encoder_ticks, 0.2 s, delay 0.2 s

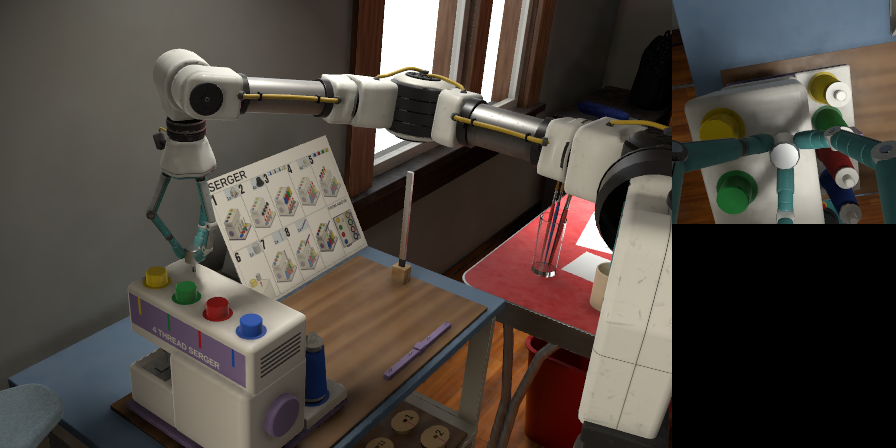R joints 91 22 -81 74 86 -99 -165, 694 -103 1077, 1 -1 -100, -80 -60 0, 20, tips 0 -16 198, 15 7 199, -13 9 199. Torso joints 425. Base. Camera 67 786 1668, 35 -83 -44, -91 -41 4
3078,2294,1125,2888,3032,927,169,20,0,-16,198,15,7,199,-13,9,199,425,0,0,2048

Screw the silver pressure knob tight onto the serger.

3060,2299,1116,2897,3022,945,171,4,0,7,190,-16,-10,183,13,-9,186,431,0,0,2048
